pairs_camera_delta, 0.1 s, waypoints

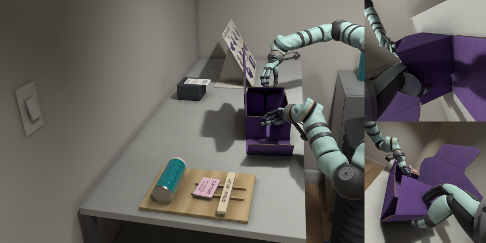R 365 -149 1583, -1 100 3, -71 2 -70, 53, tips 12 7 104, 19 72 106, 3 72 106. L 289 8 1369, -78 42 46, -23 48 -84, 0, tips 9 -37 103, 18 -45 105, 3 -46 106. Base. Camera 666, -5 -91 -42

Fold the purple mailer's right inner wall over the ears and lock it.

R: position x=-11 y=+13 z=-25 rotation rx=+2.6 ry=-12.7 rz=-1.4 grip=+1 thumb thumb_x=+0 thumb_y=+1 thumb_z=+0 index index_x=+0 index_y=+1 index_z=-1 middle middle_x=+0 middle_y=+0 middle_z=+0 | L: position x=-2 y=+5 z=+1 rotation rx=-0.5 ry=+0.1 rz=-0.2 thumb thumb_x=+8 thumb_y=-30 thumb_z=-17 index index_x=-2 index_y=+20 index_z=-12 middle middle_x=+1 middle_y=+13 middle_z=-8 | base forward=+0 left=+0 turn_left=+0.0
